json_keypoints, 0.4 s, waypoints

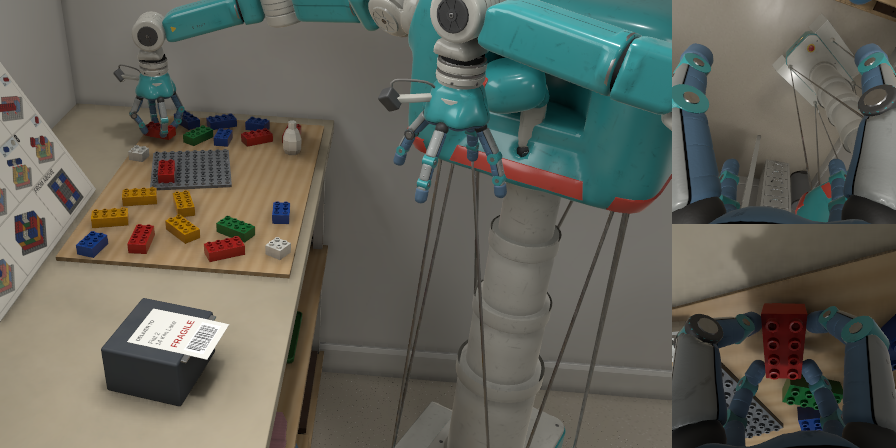R 96 -823 840, 0 0 -100, -87 49 0, 48, tips 0 -31 123, 31 0 123, 0 30 123, -31 0 123. L 355 -8 1089, 0 0 -100, 0 -100 0, 126, tips 0 73 123, 73 0 123, 0 -73 123, -73 0 123. Base. Camera 1184 359 1541, -72 -47 -51, -56 83 4
{"right": {"points": [96.4, -823.0, 960.4, 125.8, -839.3, 840.3, 66.9, -805.9, 840.5], "thumb": [0.0, -31.4, 123.0], "index": [31.1, 0.0, 123.1], "middle": [0.0, 29.8, 123.1], "ring": [-30.6, 0.0, 122.8]}, "left": {"points": [354.7, -7.7, 1209.4, 354.5, -80.6, 1089.3, 354.5, 65.5, 1089.5], "thumb": [0.0, 72.7, 123.1], "index": [72.8, 0.0, 123.1], "middle": [0.0, -72.8, 123.1], "ring": [-72.8, 0.0, 123.1]}, "base": [0.0, 0.0, 0.000]}

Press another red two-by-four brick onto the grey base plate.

{"right": {"points": [126.7, -784.2, 986.7, 139.5, -802.2, 866.6, 113.7, -764.7, 866.9], "thumb": [0.0, 1.0, 106.0], "index": [-11.8, 0.0, 96.0], "middle": [0.0, -11.8, 96.3], "ring": [10.3, 0.0, 96.8]}, "left": {"points": [354.4, -7.2, 1209.5, 354.3, -80.2, 1089.5, 354.3, 65.9, 1089.6]}, "base": [0.3, 0.0, 0.000]}
